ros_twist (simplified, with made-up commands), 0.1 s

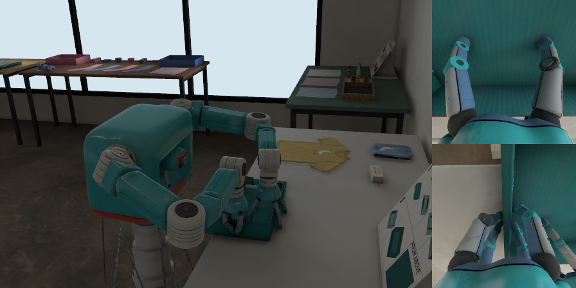R 376 -132 33, 0 2 -100, 73 69 1, 20, tips 0 -8 124, 24 0 129, 0 25 129, -8 0 126. L 455 4 11, -2 0 -100, -70 72 2, 126, tips 0 73 123, 73 0 123, 0 -73 123, -72 0 123. Base. Camera 689 -1294 781, -28 89 -35, 96 28 -4

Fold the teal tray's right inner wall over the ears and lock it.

right_twist: {linear: {x: 0.004, y: -0.005, z: -0.001}, angular: {x: 0.21, y: -0.04, z: 0.02}}
right_gripper: {position: 0.004}
right_thumb: {thumb_x: 0.000, thumb_y: 0.000, thumb_z: 0.000}
right_index: {index_x: 0.000, index_y: 0.000, index_z: 0.000}
right_middle: {middle_x: 0.000, middle_y: 0.000, middle_z: 0.000}
right_ring: {ring_x: 0.000, ring_y: 0.000, ring_z: 0.000}
left_twist: {linear: {x: 0.000, y: 0.000, z: 0.000}, angular: {x: 0.00, y: 0.00, z: 0.00}}
left_gripper: {position: 0.118}
left_thumb: {thumb_x: 0.000, thumb_y: 0.000, thumb_z: 0.000}
left_index: {index_x: 0.000, index_y: 0.000, index_z: 0.000}
left_middle: {middle_x: 0.000, middle_y: 0.000, middle_z: 0.000}
left_ring: {ring_x: 0.000, ring_y: 0.000, ring_z: 0.000}
cmd_vel: {linear: {x: 0.000, y: 0.000}, angular: {z: 0.00}}
